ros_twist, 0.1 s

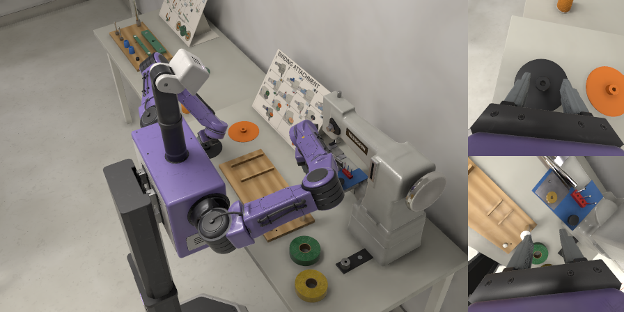R 517 -7 270, 28 3 -96, 82 -53 22, 51. L 316 540 71, -1 65 -76, 100 2 0, 58. Base. Camera -204 -1096 1627, 26 67 -70, 91 -42 -6

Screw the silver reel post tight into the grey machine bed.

right_twist: {linear: {x: -0.061, y: 0.019, z: -0.019}, angular: {x: -0.20, y: 0.38, z: 0.90}}
right_gripper: {position: 0.051}
left_twist: {linear: {x: 0.000, y: 0.000, z: 0.000}, angular: {x: 0.00, y: 0.00, z: 0.00}}
left_gripper: {position: 0.058}
cmd_vel: {linear: {x: 0.000, y: 0.000}, angular: {z: 0.00}}
